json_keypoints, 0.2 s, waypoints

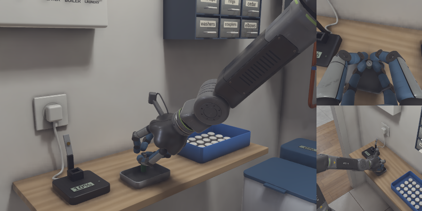R 496 -201 942, 65 -44 -62, -76 -34 -55, 15, tips 0 -15 145, 13 0 144, 2 17 145, -17 -2 145. Camera 396 546 1229, 8 -97 -22, -100 -8 0
{"arm": {"points": [418.6, -148.4, 1016.2, 509.8, -195.3, 951.3, 483.0, -207.2, 931.9], "thumb": [0.0, -14.5, 144.7], "index": [13.1, 0.0, 144.0], "middle": [1.9, 16.7, 145.5], "ring": [-16.7, -1.9, 145.5]}}

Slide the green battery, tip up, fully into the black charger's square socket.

{"arm": {"points": [420.5, -147.3, 1043.2, 510.2, -194.8, 977.3, 486.4, -205.4, 959.9], "thumb": [0.0, -14.8, 144.4], "index": [13.4, 0.0, 143.3], "middle": [0.0, 13.1, 143.3], "ring": [-13.0, 0.0, 143.3]}}
